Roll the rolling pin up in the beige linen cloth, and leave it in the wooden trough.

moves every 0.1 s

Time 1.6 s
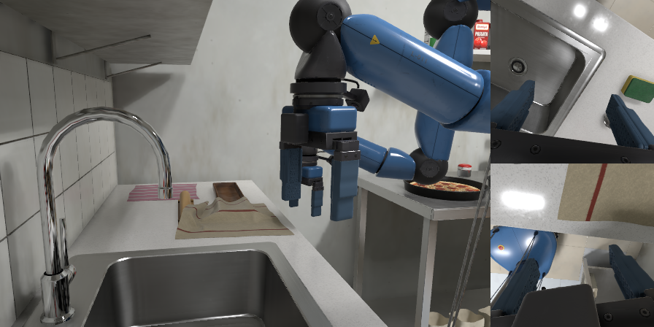C510 R542579504500600500452500588094e615541482 L523536368500600500548500412094e598503377

R500500500500500500460 L500500500500500500460
R499500497500498500460 L500502500500502501460
R498499492500495500460 L500504499500506503460
R494499483500489500500 L502510498500511502500
R491498473500483500460 L504516498500518499460
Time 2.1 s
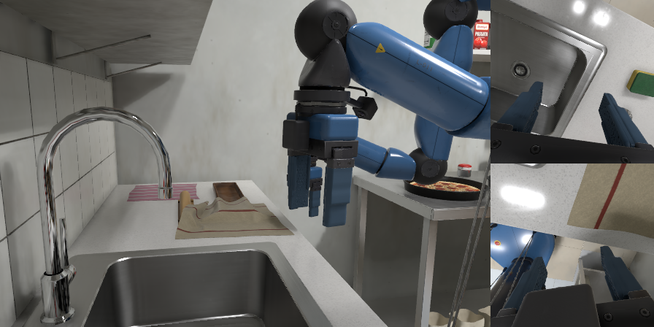C510 R540578499500600500442500581066e615541481 L524539367498600500537501407067e600505377

R488498466500479500469 L504520498500523497468
R487499463500476500500 L504522497500525498500
R486499462499476500500 L504523497500525500500
R487498462499476500500 L503523498500525501500
R487498462500476500500 L504522498500526500500
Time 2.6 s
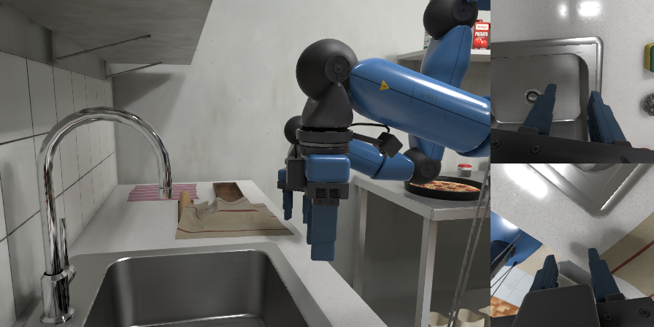C510 R533578478500600500412500548042e610541480 L525552366500600500490500401042e603509376

R487497462500476500500 L505522498499526500500
R487498462499476500500 L503522497500526501500
R486498462499476500500 L503523497500526500500
R487498462499475500500 L504523497500525500500
R487498462499475500500 L504522498500525500500
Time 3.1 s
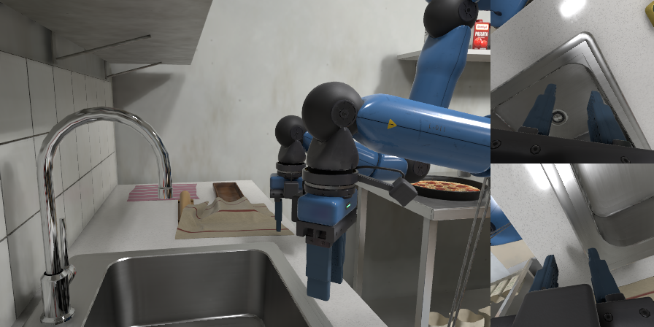C510 R525577457500600500400500503042e601539476 L527564364500600500444500417042e606512376

R487498462499476500500 L504522498500526500500
R487498462500476501500 L504522497500526500500
R487498463500477501500 L504522497500525500500
R488498465499478500500 L503520497500523501500
R490498473499482500500 L503516498500519501500
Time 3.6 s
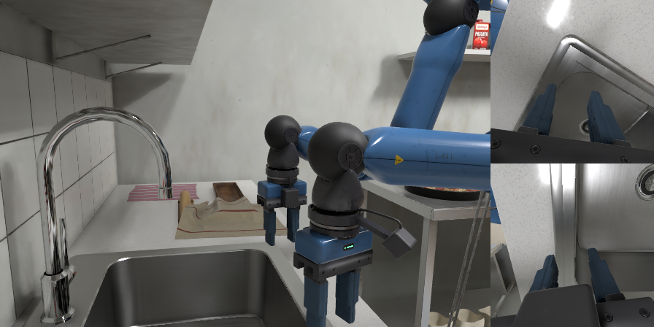C510 R519576437500600500408500460042e591536468 L529576363500600500413500451042e608514375

R493498482500488500500 L502511499500513500500
R497499490500494500500 L501505500500507500500
hold
R500499500 L501500501
hold
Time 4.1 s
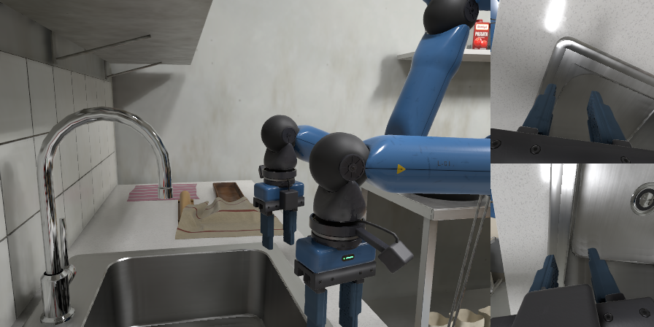C510 R517576433500600500412500453042e588534465 L530579363500600500408500460042e608515375

hold
B501497499
B502491496
B504481492
B506472488
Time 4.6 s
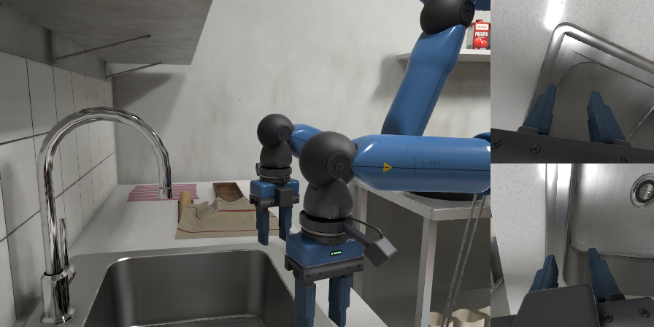C510 R514575439500600501411500454042e586534469 L525578368500600501408500461042e605515379

B508463485
B510455481
L498500503499500500500 B511448479
B512443477
B513439474
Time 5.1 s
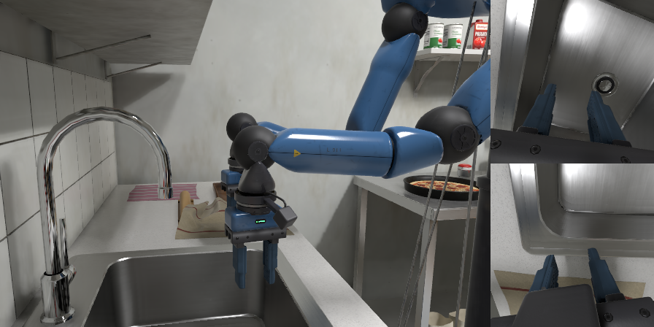C510 R496576473500600500408500462042e571534495 L501579402500600500405500469042e584515404

L501499500 B513436473
B513434473
B514434472
B514435472
B513437474
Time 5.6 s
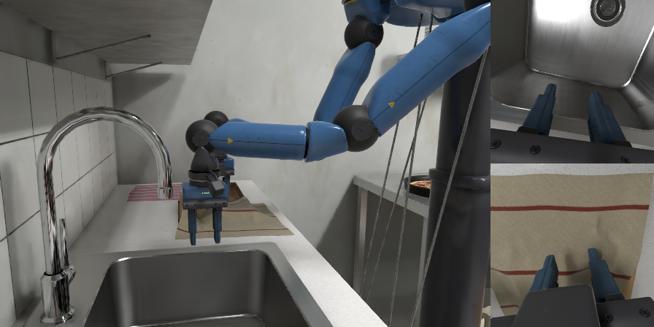C510 R476576520500600500404500472042e554534533 L475579449500600500402500479042e557515441

B512441476
B511446477
B510452479
B509459483
B507468487
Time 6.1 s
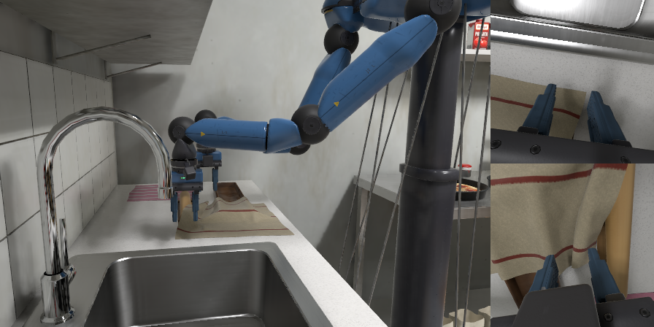C510 R466576556500600500402500479042e544534564 L459579485500600500401500486042e539515472

B505477490
B504486494
hold
hold
hold
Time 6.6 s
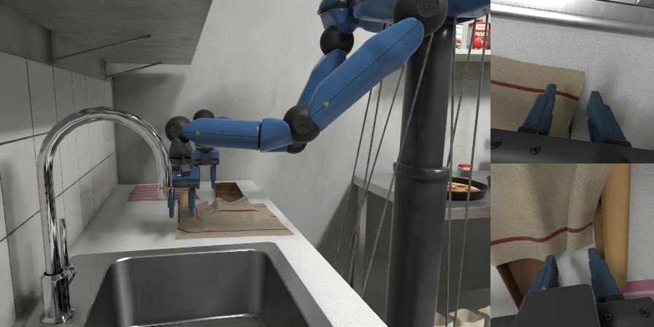C510 R464576562500600500402500480042e541534572 L456579491500600500401500488042e535515480

hold
hold
hold
hold
hold
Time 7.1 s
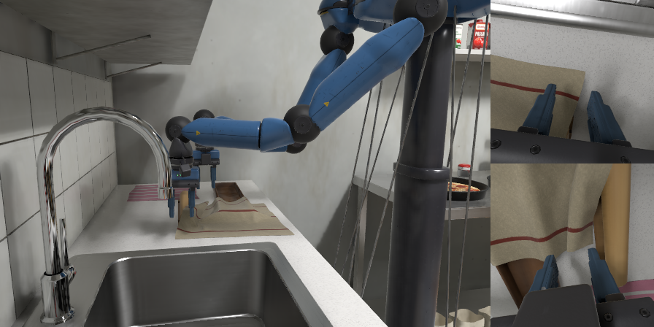C510 R464576562500600500402500480042e541534572 L456579491500600500401500488042e535515480

hold
R501499499500501500500
R500500500499505501500 L500500500
R499502501497510502500 L499501500
R497504501495518503500 L498503500500499500500
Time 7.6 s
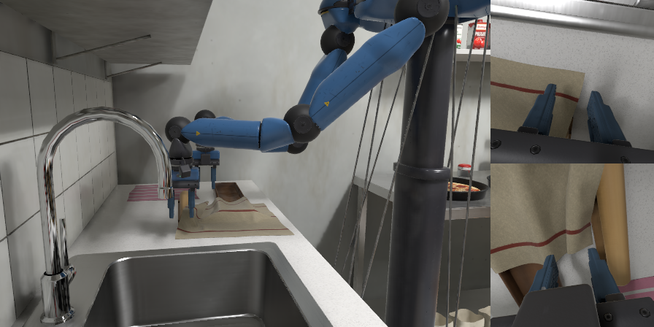C510 R464576562498600497400498492042e542535572 L456579490500600500401500488042e535515480

R496505501494526505500 L498504500
R496506500493531505500 L497504500500499500500
R496506500492533506500 L497504499500498500500
R495505500491533506500 L497504498
R495506501491533506500 L497504499500499500500
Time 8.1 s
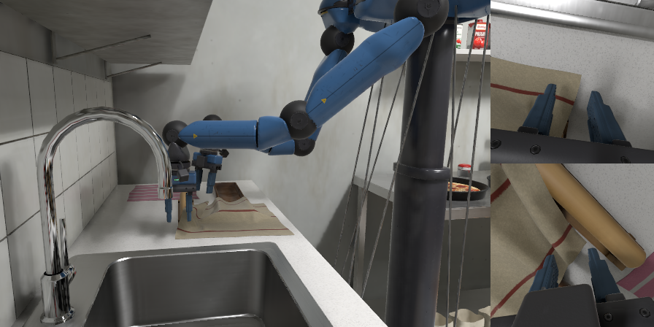C510 R461579562483598488414492550042e548537574 L454582490500600500401500485042e533512480

R494506501492534506500 L498505500500499500500
R495506502492534506500 L497505500500498500500
R495506502492533506500 L497504499
R495506503492533506500 L497504499500499501500
R495507502492531505500 L498507499500499501500
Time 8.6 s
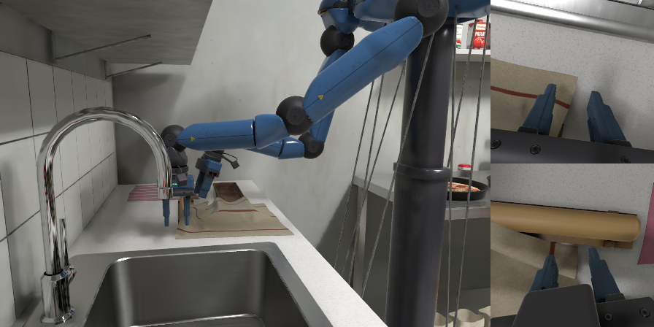C510 R458583563465593490461496592042e557539575 L452585490500600500402500483042e531510480

R496510502493526505500 L498509499500499500500
R496515501496516503500 L498515499
R496519500499507501500 L498519500
R497516500 L499516501
R498511500 L500511501
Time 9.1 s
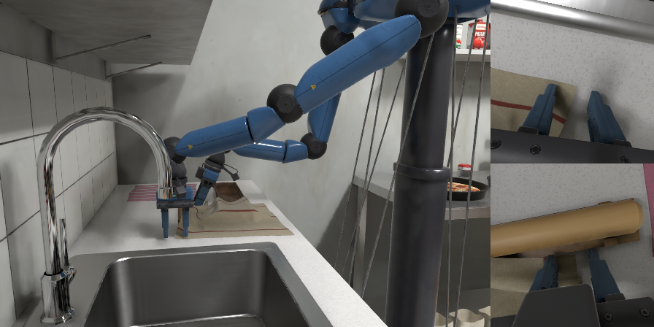C510 R456591563460591493482500598042e559540575 L452593490500600500402500482042e525502480

R499507500 L501507500
R500504500500500500460 L501503500500499500460
R501504500500500500460 L501504500500499500460
R500504500500500500460 L500504500500500500460
R500504501500500499467
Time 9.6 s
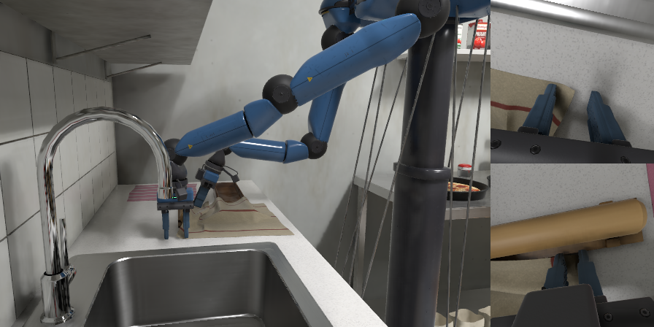C510 R456592563459591492482500598011e559540575 L452593490500600500402500481042e522497481

hold
hold
L499504499500500501471
L499504499
L500504499500500500500
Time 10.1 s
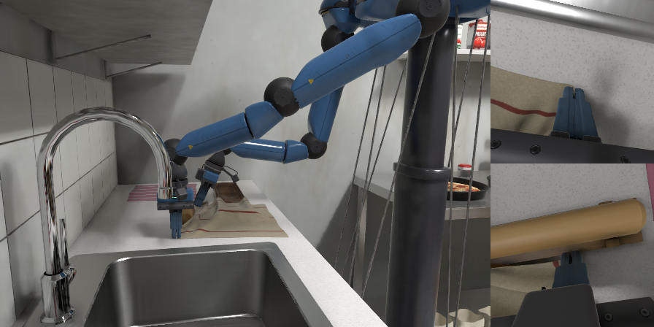C510 R456592563460591492482501598002e559540575 L452593490500600500402500481002e523499481

hold
hold
hold
R501501501 L501501500
R501497501 L502498502
